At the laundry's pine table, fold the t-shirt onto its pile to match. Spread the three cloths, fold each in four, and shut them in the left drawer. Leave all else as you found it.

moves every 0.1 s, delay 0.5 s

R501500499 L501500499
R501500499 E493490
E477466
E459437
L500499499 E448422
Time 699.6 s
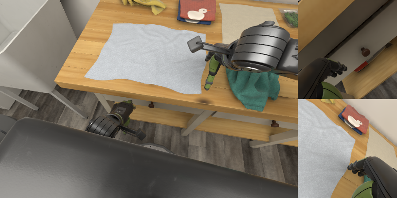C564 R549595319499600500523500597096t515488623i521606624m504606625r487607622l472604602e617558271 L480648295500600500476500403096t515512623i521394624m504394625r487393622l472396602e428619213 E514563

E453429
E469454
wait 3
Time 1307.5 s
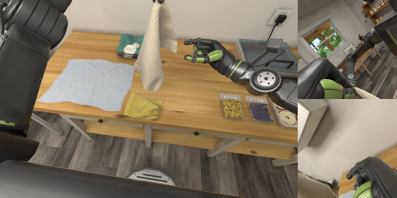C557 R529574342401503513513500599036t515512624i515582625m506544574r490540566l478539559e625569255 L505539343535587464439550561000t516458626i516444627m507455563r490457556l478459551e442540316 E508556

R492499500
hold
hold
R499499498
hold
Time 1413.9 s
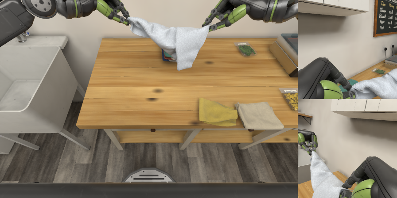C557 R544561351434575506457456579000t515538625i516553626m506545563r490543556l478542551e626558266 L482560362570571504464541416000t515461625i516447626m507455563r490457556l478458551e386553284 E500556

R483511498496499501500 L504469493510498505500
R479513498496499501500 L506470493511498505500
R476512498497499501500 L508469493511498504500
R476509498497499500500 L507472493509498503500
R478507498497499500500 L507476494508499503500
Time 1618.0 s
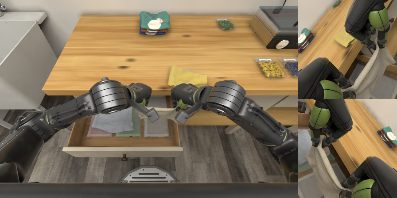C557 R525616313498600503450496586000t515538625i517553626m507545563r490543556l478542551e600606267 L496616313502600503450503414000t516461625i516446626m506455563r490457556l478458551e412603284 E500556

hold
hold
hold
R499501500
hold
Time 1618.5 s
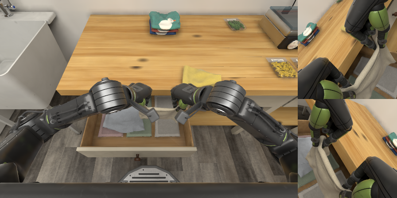C557 R526616313498600503450496586000t515538625i517553626m507545563r490543556l478542551e603606267 L496616313502600503450503414000t516461625i516446626m506455563r490457556l478458551e415603284 E500556

hold
R500502498500500500500 L500502498500500500500
R501505497499500500500 L501505497499500500500
R502510497 L502510496
R503513496498500500500 L502514496498500500500
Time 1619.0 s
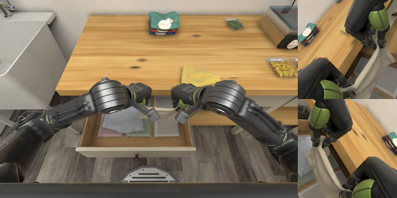C557 R525616313498600503450496586000t515538625i517553626m507545563r490543556l478542551e602606267 L496616313502600503450503414000t516461625i516446626m506455563r490457556l478458551e414603284 E500556

R504516495497500499500 L502517495497500501500
R504518495497500499500 L503518494497499501500
R504519495498500500500 L503519494498499500500
R504519494497500500500 L503519493498500500500
R503519493497500499500 L502519493497500500500
R503519493497500499500 L502520493497500500500
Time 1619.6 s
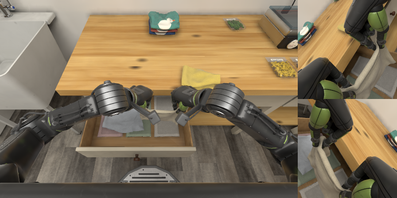C557 R526619312498600501449498586000t515538625i517552626m507545563r490543556l478542551e603606265 L497619312502600501449501414000t516461625i516446626m506455563r490457556l478458551e414605283 E500556

R503519493497500500500 L501520494497499501500
R502518494497500500500 L501519494497499501500
R502519494497500499500 L501519493
R502519494497500499500 L500519493498500500500
R501519492497500500500 L499520492496500500500
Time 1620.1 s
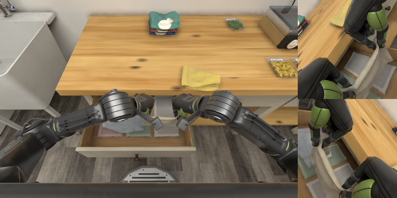C557 R528628309499600496449503586000t515538625i517553626m507545563r490543556l478542551e605607259 L498628309501600495450496414000t516461625i516446626m506455563r490457556l478458551e415608279 E500556

R501519492496500500500 L499519492496500500500
R501520491496500500500 L499520491496500500500
R501519491496500500500 L499519491495500500500
R500519491495501499500 L498520490495500500500
R500519491495500499500 L498519491496499500500e497501496
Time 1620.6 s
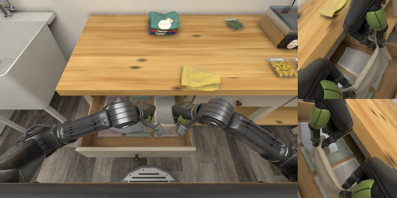C557 R529637306500599490449509586000t515538625i517553626m507545563r490543556l478542551e607608255 L499637306500600490450492414000t516461625i516446626m506455563r490457556l478458551e415612275 E500556

R500519492496500500500 L498520492495499500500
R501519494496500500500 L499520494495500500500
R501520496496500500500 L499520496496500500500
R500520499497500500500 L498520499498500500500
R500521502 L498521502
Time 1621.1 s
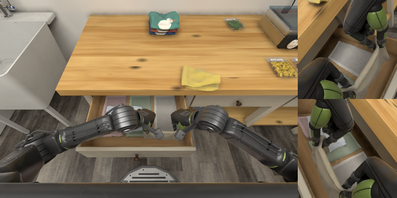C557 R529647302500598482450516585000t515538625i517553626m507545563r490543556l478542551e606610251 L500646301500598482450484415000t516461625i516446626m506455563r490457556l478458551e414614271 E500556

R500521504 L498522504
R501518506 L499518506
R501513508 L499514508
R500509511502500500500 L498509511
R500506514 L498506514502500500500
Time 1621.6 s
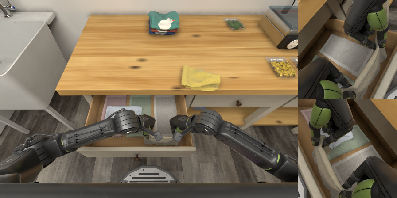C557 R529656299500597474449522583000t515538625i517553626m507545563r490543556l478542551e606611249 L500656299501597474450478416000t516461625i516446626m506455563r490457556l478458551e413615268 E500556

R501504517502500500500 L498504517
R501503519502500500500 L498503519502500500500
R500503519502500500500 L498503519503500501500
R500503520503500500500 L498504520
R501504520 L499504520503499500500
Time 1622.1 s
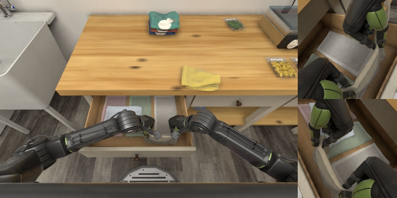C557 R529663304500597474449522583000t515538625i517553626m507545563r490543556l478542551e603613249 L500663303501597474450478416000t516461625i516446626m506455563r490457556l478458551e414616268 E500556

R501504519503500500500 L498505519
R501506516504500500500 L498507516504500500500
R501508515505500499500 L498508515505500500500
R501510514505501499500 L498510514505500500500
R500512515505500500500 L498512514505500500500
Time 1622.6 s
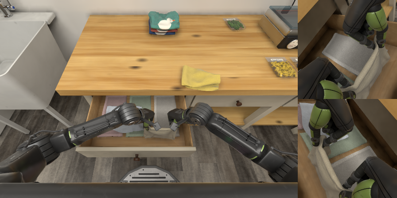C557 R529665314500597477449519584000t515538625i517553626m507545563r490543556l478542551e600614254 L500664313500597477450480416000t516461625i516446626m506455563r490457556l478458551e416615271 E500556

R501513514505500500500 L498514514505500500500
R501513513506500500500 L498515513506500501500
R501513513506500500500 L498514513506500501500e506500504
R501514513506500500500 L498514512506500500500e505500504
R501513513506500500500 L497513513506500500500e506501502
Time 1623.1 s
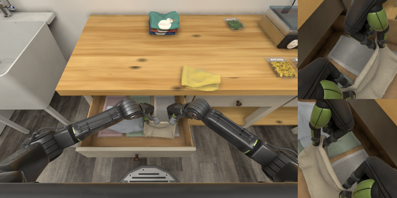C557 R529668323500599483450514585000t515538625i517553626m507545563r490543556l478542551e597614257 L500667323500599483450486414000t516461625i516446626m506455563r490457556l478458551e418614273 E500556

R501513512506500500500 L497514512506500500500e508502500
R501514512507500499500 L498514512507500500500e508502500
R501514511507500499500 L498515511507500501500
R501513509506500500500 L497513509506500501500
R501511508505500500500 L497512507505500500500
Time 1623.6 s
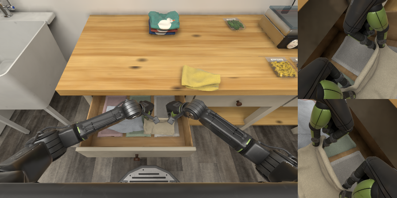C557 R529674331500600492449506586000t515538625i517553626m507545563r490543556l478542551e594616258 L500673331500600492450493413000t516461625i516446626m506455563r490457556l478458551e420615274 E500556

R501509505504500499500 L497509505504500500500
R501506503503500499500 L498507503
R501504501 L498504501
hold
L497502499501500500500
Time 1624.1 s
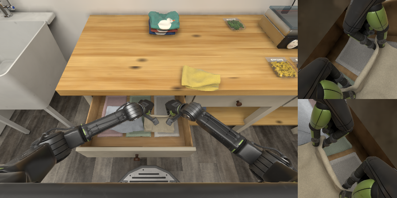C557 R528680338500600503449497586000t515538625i517553626m507545563r490543556l478542551e591618258 L500680338500600503450502413000t516461625i516446626m506455563r490457556l478458551e423617273 E500556

hold
hold
R501502500502500500500 L498503499502500501500
R501503501504500500500 L498504501504500501500
R502504501505500500500 L498504501505500501500
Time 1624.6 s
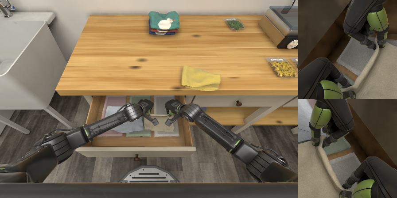C557 R528682341500600507449494586000t515538625i517553626m507545563r490543556l478542551e589619258 L500682340500600506450505413000t516461625i516446626m506455563r490457556l478458551e424617273 E500556

R502504501505500500500 L498504501506500500500
R501504501505500499500 L497504501506500500500
R501504501505500499500 L497505501505500501500
hold
R502502499502500500500
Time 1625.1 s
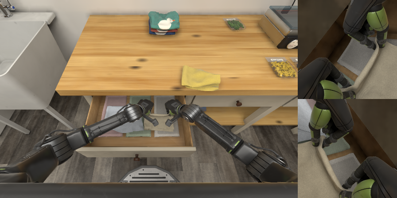C557 R528683341500600509449492586000t515538625i517553626m507545563r490543556l478542551e589619258 L500682341500600509451508413000t516461625i516446626m506455563r490457556l478458551e425618272 E500556

hold
hold
Lt501479492
Rt502514494i502488495m500499503r499499502l500499501 Lt500487495i502514495m500501502r500501502l500501501
Rt501500498i500502499m500499506r500499503l501498506 Lt500501498i500500498m500500506r500501504l501502505
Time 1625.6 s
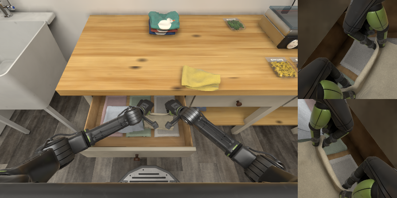C557 R529684343500599516449486585000t515538625i517553626m507545563r490543556l478542551e588621256 L500683343500599517451515414000t516461625i516446626m506455563r490457556l478458551e426620270 E500556

Rt500491499i498512499m500498508r500498508l501498505 Lt499511499i499489499m500502508r500503507
Rt500489500i498514500m500499508r500499505 Lt499512499i499488499m500501505r500502507l501501506
Ri498512500m500500505l500500502 Lt499511500i499488500m500500502
Rt500496500i499505500r500500502 Lt500504500i500496500m500500502l500501502
Ri500501500m500501501l500500502 Lr500500501l500500501
Ri500499500r500500502 Lm500500502l500500501
